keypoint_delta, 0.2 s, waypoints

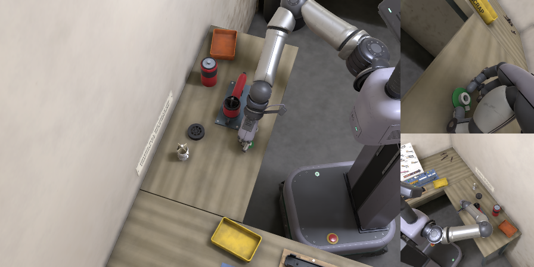R 125 1481 742, 1 100 -4, -46 -3 -89, 17, tips 14 19 91, 14 58 92, 5 38 53, -8 35 47. Camera 1480, -2 88 47, 100 3 0

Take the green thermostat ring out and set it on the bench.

R500501501501499504497499496t500499500i500501500m500500500r500500500
